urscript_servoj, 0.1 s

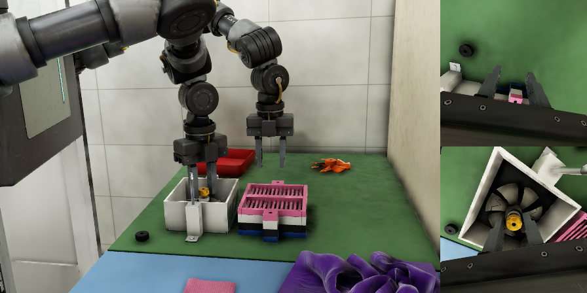R joints 109 -14 -116 97 -57 15 -104, 421 72 66, 0 0 -100, 82 57 0, 32. L joints 109 19 -126 88 -61 19 58, 582 207 82, 0 0 -100, 99 -17 0, 44. Torso joints 654. Base. Camera 501 -850 419, -4 96 -27, 100 3 -5
servoj([1.8988, -0.2463, -2.0254, 1.6887, -1.0001, 0.2578, -1.8074]) # right
rq_move(181) # right
servoj([1.9019, 0.3351, -2.2016, 1.5376, -1.0603, 0.3270, 1.0155]) # left
rq_move(153) # left
set_torso([0.654])
set_base([0.000, 0.000, 0.0000])

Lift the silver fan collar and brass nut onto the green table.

servoj([1.8411, -0.2263, -1.9589, 1.6739, -1.0938, 0.2177, -1.3098]) # right
servoj([1.9017, 0.3349, -2.2018, 1.5368, -1.0604, 0.3275, 1.0149]) # left
set_base([0.000, 0.000, 0.0002])
